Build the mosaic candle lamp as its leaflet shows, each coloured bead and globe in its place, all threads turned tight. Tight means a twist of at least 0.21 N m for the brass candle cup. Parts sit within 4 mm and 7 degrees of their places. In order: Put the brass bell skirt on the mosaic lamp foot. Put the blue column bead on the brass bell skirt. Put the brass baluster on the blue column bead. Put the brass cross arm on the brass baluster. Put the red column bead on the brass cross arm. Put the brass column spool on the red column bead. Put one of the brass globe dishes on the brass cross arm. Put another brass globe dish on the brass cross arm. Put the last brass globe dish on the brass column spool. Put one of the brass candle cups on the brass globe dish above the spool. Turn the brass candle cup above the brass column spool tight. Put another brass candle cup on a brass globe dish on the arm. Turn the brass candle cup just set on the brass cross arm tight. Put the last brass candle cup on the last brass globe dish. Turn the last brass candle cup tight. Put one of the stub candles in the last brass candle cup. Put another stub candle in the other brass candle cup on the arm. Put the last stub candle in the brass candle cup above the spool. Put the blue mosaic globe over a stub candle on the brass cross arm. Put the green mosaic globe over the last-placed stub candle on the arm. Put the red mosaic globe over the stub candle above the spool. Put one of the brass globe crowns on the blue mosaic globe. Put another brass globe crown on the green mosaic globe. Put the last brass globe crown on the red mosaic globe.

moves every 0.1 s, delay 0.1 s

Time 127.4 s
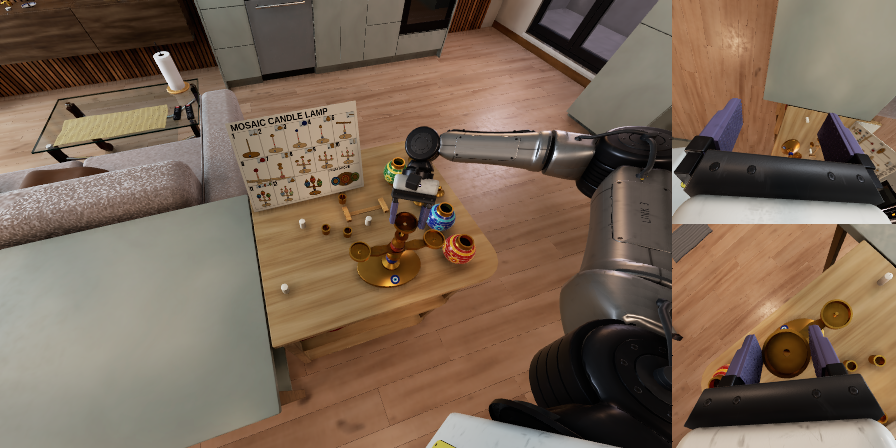C557 R541628330485571431402500522057e618574326 L399578229500600500464500593094e388548150

R499503495
R500504499
R500504500
R500504500
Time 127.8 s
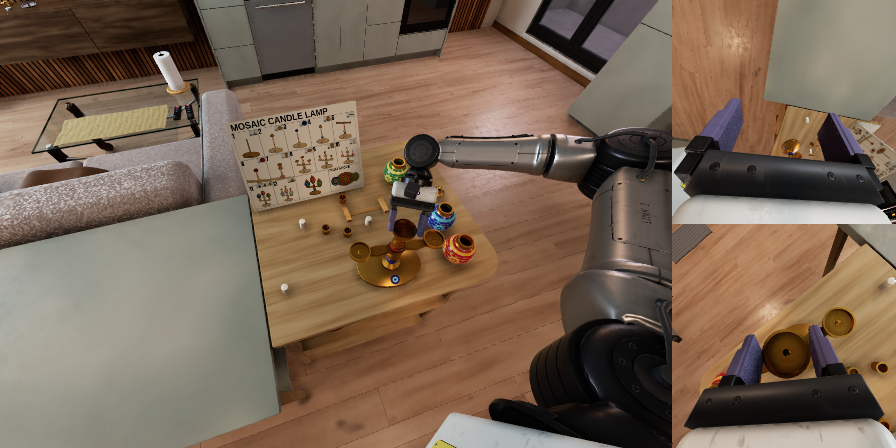C557 R540630328485571431402500522057e618574326 L399578229500600500464500593094e388548150

R500505500
R500507500
R500507500
R500506500
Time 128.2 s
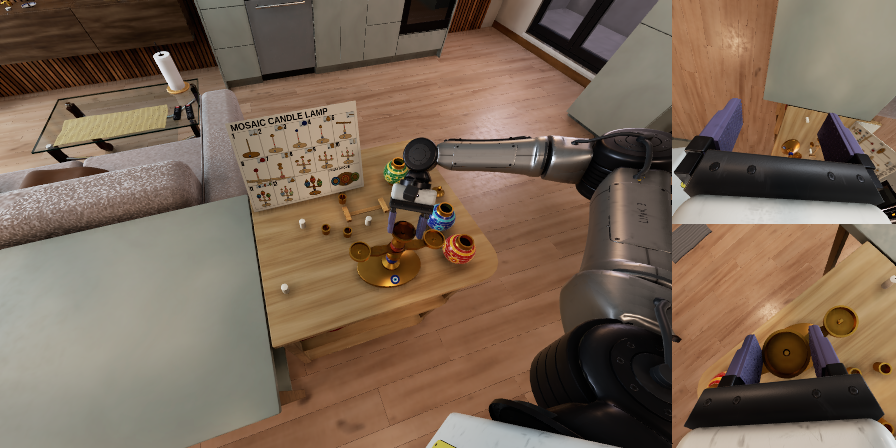C557 R540633328485571431402500522057e618575326 L399578229500600500464500593094e388548150

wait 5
R500501500500500500521
hold
hold
hold
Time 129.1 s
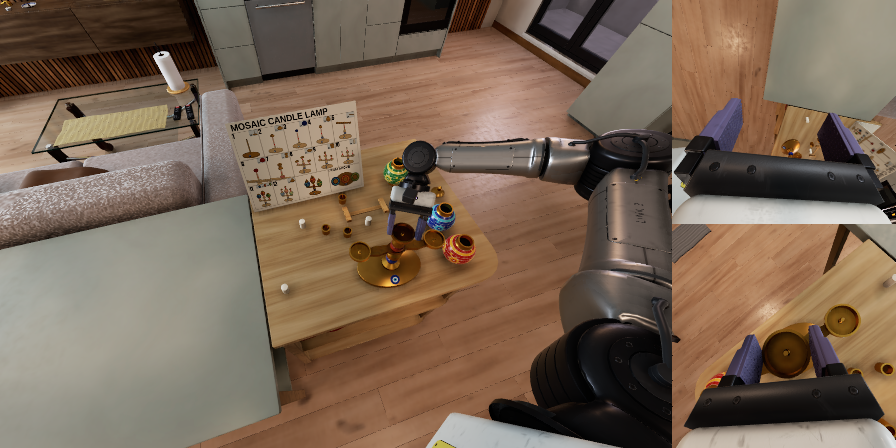C557 R540634328485571431402500522057e617575327 L399578229500600500464500593094e388548150

hold
R500500500
hold
hold
